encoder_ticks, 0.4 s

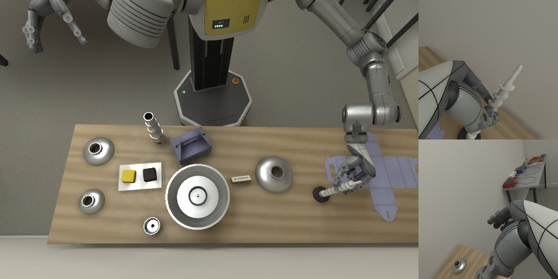R joints 114 34 69 139 -71 -108 -36, 280 -554 372, 81 -4 -58, -5 -100 -1, 104, tips 9 -10 133, 25 112 135, 7 113 135, -11 113 131. L joints 53 48 -37 84 -140 44 -80, 826 164 141, 48 -70 -53, -82 -57 0, 8, tips 15 -32 134, 17 -64 136, 7 -47 73, -11 -44 65. Torso joints 602. Camera 819 -304 845, -34 13 -93, 27 96 4
3348,2439,2836,3634,1236,825,1639,104,9,-10,133,25,112,135,7,113,135,-11,113,131,2656,2595,1627,2998,451,2550,1134,8,15,-32,134,17,-64,136,7,-47,73,-11,-44,65,602

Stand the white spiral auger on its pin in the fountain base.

3348,2439,2836,3634,1236,825,1639,104,9,-10,133,25,112,135,7,113,135,-11,113,131,2667,2602,1630,3005,462,2564,1133,0,17,-49,129,20,-48,130,7,-48,68,-11,-46,61,602
